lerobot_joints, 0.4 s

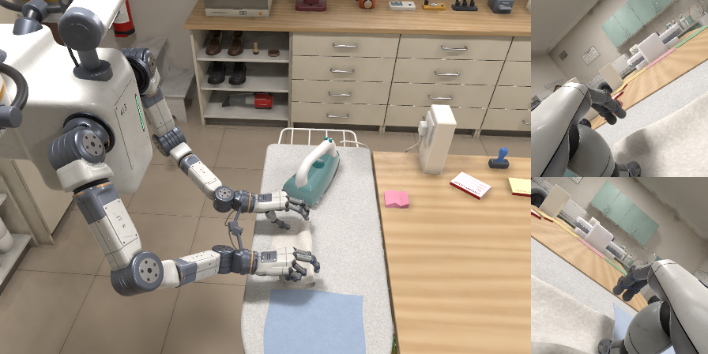R joints 30 33 -81 78 -61 -51 123, 521 -118 918, 68 5 -73, 73 6 68, 56, tips 14 11 124, 24 82 125, 6 83 125, -10 40 66, -21 39 60. L joints 4 11 -44 80 -77 -46 100, 490 66 918, 66 5 -75, -74 -9 -66, 56, tips 14 -12 124, 24 -82 126, 6 -82 125, -10 -40 66, -21 -39 59. Torso joints 743. Camera 507 -838 1875, -9 75 -66, 100 10 -2
{"right_j1.pos": 30.0, "right_j2.pos": 33.3, "right_j3.pos": -80.7, "right_j4.pos": 78.4, "right_j5.pos": -61.1, "right_j6.pos": -51.2, "right_j7.pos": 122.6, "right_grip.pos": 58, "right_thumb_x.pos": 14.5, "right_thumb_y.pos": 11.4, "right_thumb_z.pos": 124.2, "right_index_x.pos": 24.1, "right_index_y.pos": 82.0, "right_index_z.pos": 125.0, "right_middle_x.pos": 6.4, "right_middle_y.pos": 82.6, "right_middle_z.pos": 125.2, "right_ring_x.pos": -10.0, "right_ring_y.pos": 40.1, "right_ring_z.pos": 65.9, "right_little_x.pos": -21.1, "right_little_y.pos": 38.9, "right_little_z.pos": 59.6, "left_j1.pos": 4.2, "left_j2.pos": 10.6, "left_j3.pos": -43.9, "left_j4.pos": 79.9, "left_j5.pos": -76.8, "left_j6.pos": -45.6, "left_j7.pos": 99.7, "left_grip.pos": 58, "left_thumb_x.pos": 14.5, "left_thumb_y.pos": -11.6, "left_thumb_z.pos": 124.1, "left_index_x.pos": 23.5, "left_index_y.pos": -82.0, "left_index_z.pos": 125.6, "left_middle_x.pos": 6.4, "left_middle_y.pos": -82.3, "left_middle_z.pos": 125.4, "left_ring_x.pos": -10.1, "left_ring_y.pos": -39.9, "left_ring_z.pos": 66.1, "left_little_x.pos": -21.0, "left_little_y.pos": -39.2, "left_little_z.pos": 59.2, "t1.pos": 742.8}

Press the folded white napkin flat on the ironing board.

{"right_j1.pos": 29.8, "right_j2.pos": 32.6, "right_j3.pos": -80.8, "right_j4.pos": 76.9, "right_j5.pos": -62.0, "right_j6.pos": -51.0, "right_j7.pos": 123.7, "right_grip.pos": 58, "right_thumb_x.pos": 15.5, "right_thumb_y.pos": 11.3, "right_thumb_z.pos": 124.1, "right_index_x.pos": 24.0, "right_index_y.pos": 82.2, "right_index_z.pos": 125.0, "right_middle_x.pos": 6.4, "right_middle_y.pos": 82.6, "right_middle_z.pos": 125.2, "right_ring_x.pos": -10.0, "right_ring_y.pos": 40.0, "right_ring_z.pos": 65.2, "right_little_x.pos": -20.8, "right_little_y.pos": 39.0, "right_little_z.pos": 59.1, "left_j1.pos": 4.3, "left_j2.pos": 10.5, "left_j3.pos": -44.0, "left_j4.pos": 79.4, "left_j5.pos": -77.1, "left_j6.pos": -45.6, "left_j7.pos": 100.1, "left_grip.pos": 58, "left_thumb_x.pos": 14.5, "left_thumb_y.pos": -11.5, "left_thumb_z.pos": 124.1, "left_index_x.pos": 23.5, "left_index_y.pos": -82.1, "left_index_z.pos": 125.6, "left_middle_x.pos": 6.3, "left_middle_y.pos": -82.3, "left_middle_z.pos": 125.3, "left_ring_x.pos": -10.1, "left_ring_y.pos": -39.8, "left_ring_z.pos": 66.1, "left_little_x.pos": -20.7, "left_little_y.pos": -39.2, "left_little_z.pos": 59.3, "t1.pos": 742.7}
